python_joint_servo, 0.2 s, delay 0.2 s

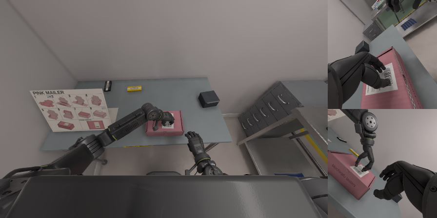R joints -27 46 -44 135 -62 -47 82, 308 -127 168, 54 11 -83, 82 17 55, 36, tips 12 15 104, 18 64 105, 3 63 105, -10 64 102, -23 66 92. L joints 30 22 -58 94 48 -58 -21, 433 -25 104, 0 1 -100, -30 95 0, 26, tips 12 -20 105, 17 -59 105, 3 -59 105, -11 -59 102, -23 -61 92. Torso joints 927. Base. Head 0 56. Camera 123 -1 735, 56 0 -83, 0 -100 0
right.servo_j([-0.478, 0.806, -0.770, 2.348, -1.084, -0.827, 1.426])
right.gripper.move(0.036)
right.move_thumb(0.012, 0.015, 0.104)
right.move_index(0.018, 0.064, 0.105)
right.move_middle(0.003, 0.063, 0.105)
right.move_ring(-0.010, 0.064, 0.102)
right.move_little(-0.023, 0.066, 0.092)
left.servo_j([0.524, 0.375, -1.017, 1.644, 0.846, -1.012, -0.365])
left.gripper.move(0.026)
left.move_thumb(0.012, -0.020, 0.105)
left.move_index(0.017, -0.059, 0.105)
left.move_middle(0.003, -0.059, 0.105)
left.move_ring(-0.011, -0.059, 0.102)
left.move_little(-0.023, -0.061, 0.092)
torso.move(0.927)
base.move(0.000, 0.000, 0.000)
head.move(-0.001, 0.976)

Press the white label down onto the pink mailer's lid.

left.servo_j([0.513, 0.358, -1.027, 1.589, 0.845, -0.972, -0.396])
left.move_middle(0.004, -0.060, 0.106)
